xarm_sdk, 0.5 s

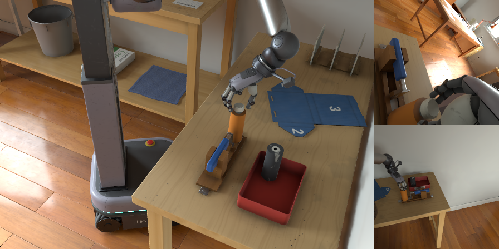R 303 -449 136, 1 0 -100, -100 5 -1, 37, tips 12 14 104, 20 64 105, 5 64 105, -8 34 55. Base. Camera 37 -1233 773, 12 74 -66, 99 -13 3
arm.set_servo_cartesian([302.6, -449.4, 135.7, -179.6, 0.1, -92.7])
arm.set_gripper_position(394)
arm.move_thumb(12.3, 14.2, 104.5)
arm.move_index(20.4, 63.9, 105.4)
arm.move_middle(5.0, 64.4, 105.4)
arm.move_ring(-8.4, 33.8, 55.3)
base.move(0.0, 0.0, 0.0)

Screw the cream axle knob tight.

arm.set_servo_cartesian([302.0, -450.1, 136.3, -180.2, 0.0, -29.7])
arm.set_gripper_position(395)
arm.move_thumb(12.3, 14.3, 104.5)
arm.move_index(20.3, 63.9, 105.4)
arm.move_middle(4.9, 65.0, 105.3)
arm.move_ring(-8.4, 33.8, 55.2)
